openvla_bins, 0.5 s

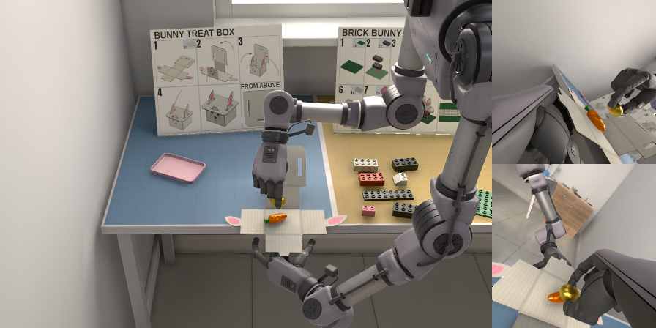R 74 85 1390, 1 82 57, -19 56 -81, 12, tips 14 28 124, 22 65 125, 5 45 62, -12 42 56, -28 40 51. L 91 187 1401, 2 -61 79, 100 6 2, 79, tips 15 23 119, 20 -31 83, 5 -112 125, -11 -33 67, -26 -32 62. Base. Camera 985, -1 -79 -61

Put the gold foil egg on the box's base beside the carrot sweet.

154 156 138 132 104 113 0 128 128 128 128 128 128 128 128 128 128 128 128 128 128 128 128 128 128 128 128 128 211 128 128 128 128 128 128 128 128 128 128 128 128 128 128 128 128 128 128
